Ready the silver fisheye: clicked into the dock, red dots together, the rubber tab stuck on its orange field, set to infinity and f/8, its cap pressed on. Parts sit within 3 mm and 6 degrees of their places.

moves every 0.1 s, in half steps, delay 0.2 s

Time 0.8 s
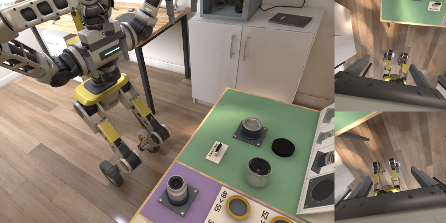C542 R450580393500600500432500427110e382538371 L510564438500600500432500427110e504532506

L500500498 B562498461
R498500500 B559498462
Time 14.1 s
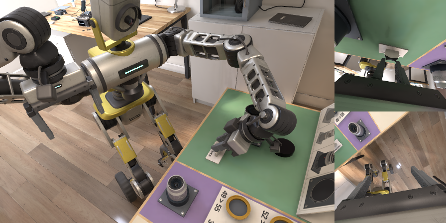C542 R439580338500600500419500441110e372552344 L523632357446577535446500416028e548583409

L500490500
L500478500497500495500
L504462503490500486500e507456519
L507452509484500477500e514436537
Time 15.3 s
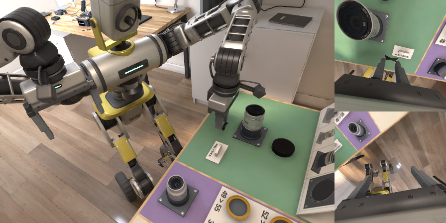C542 R439580338500600500419500441110e372552344 L529621369502600498446500416027e555555437

L530486550464500439500
L534490538465500443500
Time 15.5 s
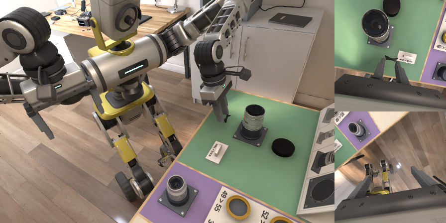C542 R439580338500600500419500441110e372552344 L532619375525595483446499416027e553549445

L533496518473500457500
L531504497482500473500e489494482
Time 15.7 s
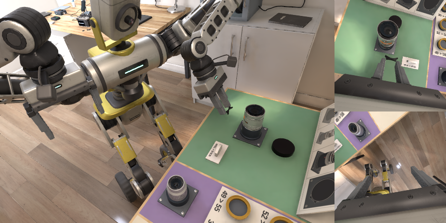C542 R439580338500600500419500441110e372552344 L536618382551580467446500416027e550543451

L522508490491500484500
hold
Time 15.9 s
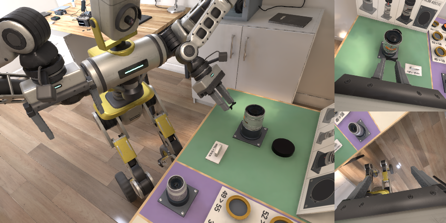C542 R439580338500600500419500441110e372552344 L540617383561569460446500416027e549543449

hold
L502502498
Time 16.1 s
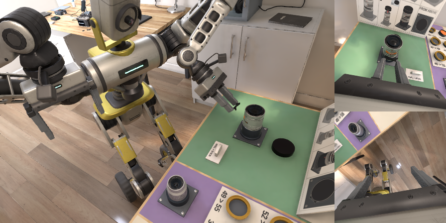C542 R439580338500600500419500441110e372552344 L541618382564565458446500416027e549543448

L509512493e515518495
L516522491e528536489
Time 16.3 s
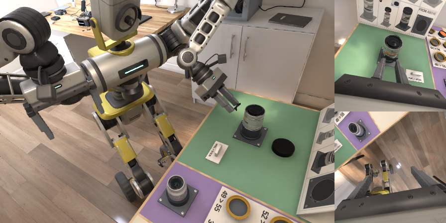C542 R439580338500600500419500441110e372552344 L542618382564564458446500416027e549543448

L520524489e532544491
L518520491e529540497
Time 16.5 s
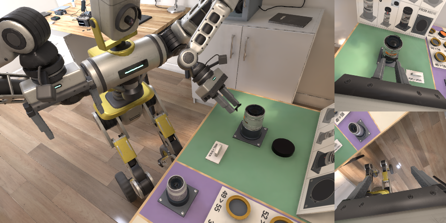C542 R439580338500600500419500441110e372552344 L542619381564564458446500416027e550544447

L516512493500498500500e518528499
L514504492
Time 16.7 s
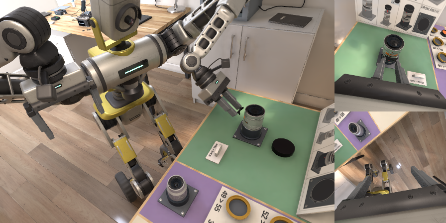C542 R439580338500600500419500441110e372552344 L545623380564565459446500416027e555551446

L512500492
L509500493
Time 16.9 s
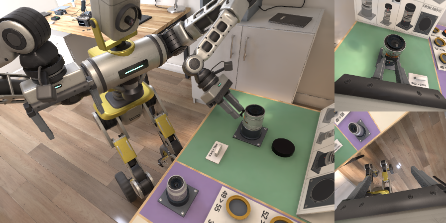C542 R439580338500600500419500441110e372552344 L547623379564565459446500416027e556553446

hold
hold
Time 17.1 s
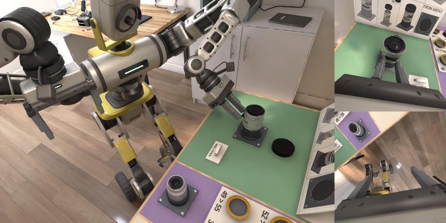C542 R439580338500600500419500441110e372552344 L547623379564565459446500416028e556553446

hold
L505500497500500500504
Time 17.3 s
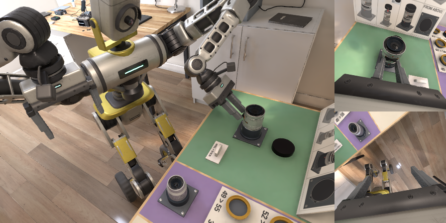C542 R439580338500600500419500441110e372552344 L548623378564565459446500416028e556553446

L507500495
hold
hold
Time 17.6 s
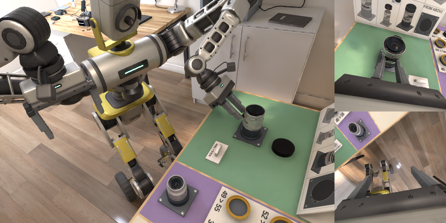C542 R439580338500600500419500441110e372552344 L548623378564565459446500416032e556553446

hold
hold
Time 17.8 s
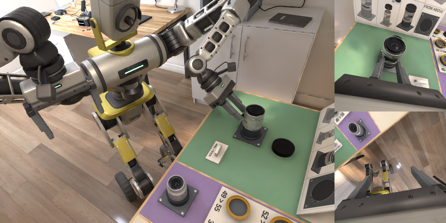C542 R439580338500600500419500441110e372552344 L548623378564565460446500416032e556553446

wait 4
L502500498
L498500500498500498538
L493500503
L487498506
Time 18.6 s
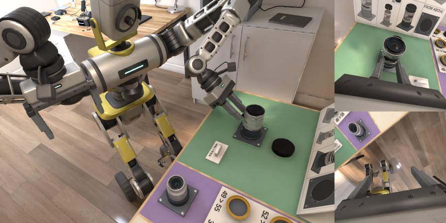C542 R439580338500600500419500441110e372552344 L548623378565565459447500415037e556553446

L482496511
L482494513
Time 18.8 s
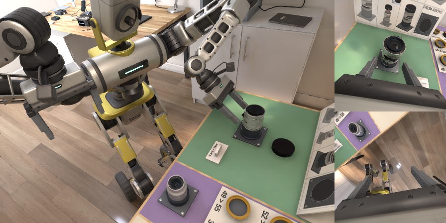C542 R439580338500600500419500441110e372552344 L547623379565564459446500416070e556552446

L488496508
L495498503
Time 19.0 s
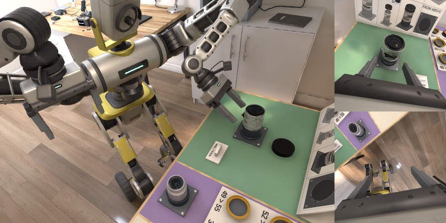C542 R439580338500600500419500441110e372552344 L545623380565564459446500416070e555552445

hold
hold
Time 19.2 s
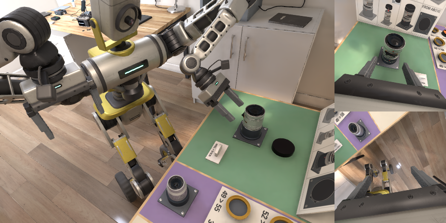C542 R439580338500600500419500441110e372552344 L544622381565564459446500416070e555551445

L517500493500516500514
L533502485500532500508e544548575
L538502482500532500500e549562580
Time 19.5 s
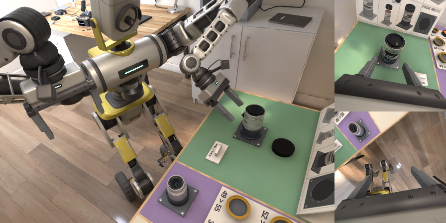C542 R439580338500600500419500441110e372552344 L544622381564564458445500416076e557552448

L534502480500524500500e534558559
L530502477500518500500e522548538
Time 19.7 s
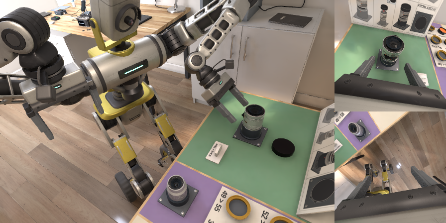C542 R439580338500600500419500441110e372552344 L548623379558565450435500424078e562559457

L526502478500512500500e516538523
L517500487e508522510
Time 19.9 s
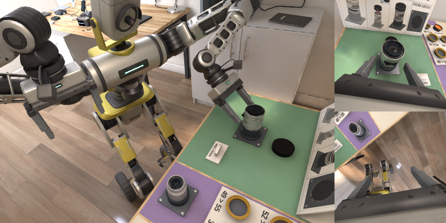C542 R439580338500600500419500441110e372552344 L552623376554565446429500430078e564565461

hold
L500500500
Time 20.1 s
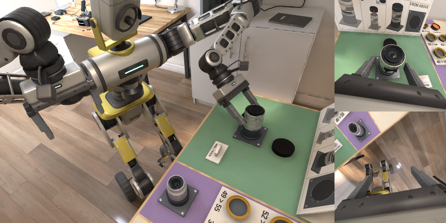C542 R439580338500600500419500441110e372552344 L554623375552565444426500432078e565567462

L500500500500500500490
hold
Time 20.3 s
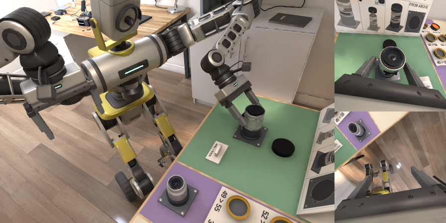C542 R439580338500600500419500441110e372552344 L555623374552565444426500433078e565568462

hold
hold
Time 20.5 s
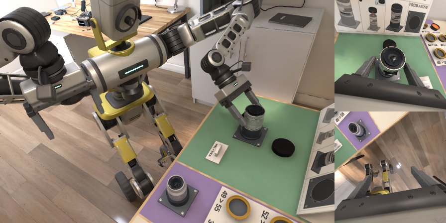C542 R439580338500600500419500441110e372552344 L555623374551565444426500433068e565568462

L500500500500500500487
hold
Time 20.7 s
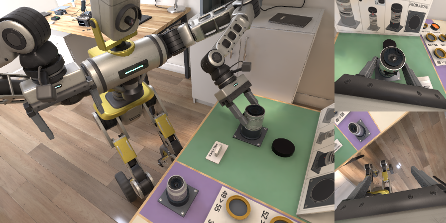C542 R439580338500600500419500441110e372552344 L555623374551565444426500433068e565568462

L500500502500498500500
L500500500500484500500
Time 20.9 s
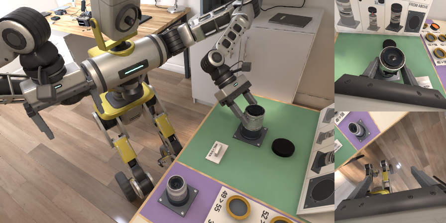C542 R439580338500600500419500441110e372552344 L555623374551565444426500433058e565568462

L500500500500470500496
L500500500500464500500
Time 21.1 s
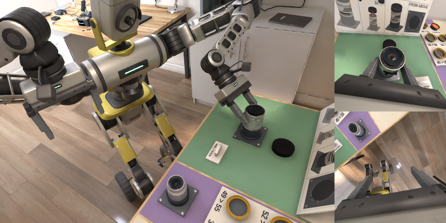C542 R439580338500600500419500441110e372552344 L555623374552565445427500431058e565567460

L500500500500464500500
L500500500500464500500
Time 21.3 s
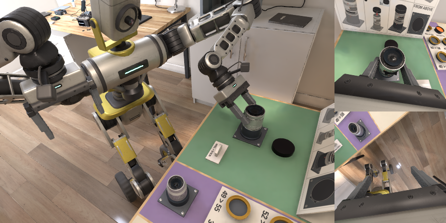C542 R439580338500600500419500441110e372552344 L555623374559565452437500422058e564565453

L500500500500464500500
L500500500500464500500
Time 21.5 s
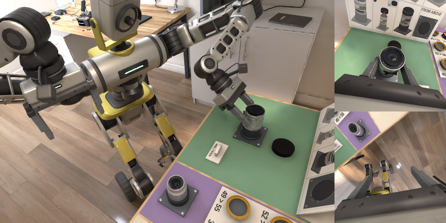C542 R439580338500600500419500441110e372552344 L555623374564565458445500416058e563564450

L500500500500462500500
L500500500500462500500
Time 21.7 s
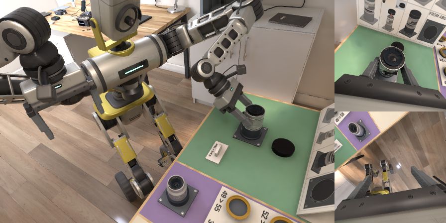C542 R439580338500600500419500441110e372552344 L555623374570565470461500408058e560563440

L500500498500464500500
L500500498500466500500e479496458
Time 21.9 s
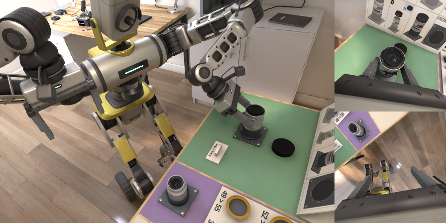C542 R439580338500600500419500441110e372552344 L554623374574565481475500403058e558563434

L500500498500470500500e476488463
L500500500500482498500
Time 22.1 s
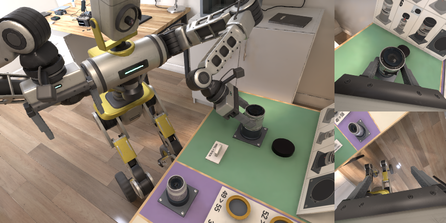C542 R439580338500600500419500441110e372552344 L554623374575565491488500401058e556562430

hold
L500500500500500500500
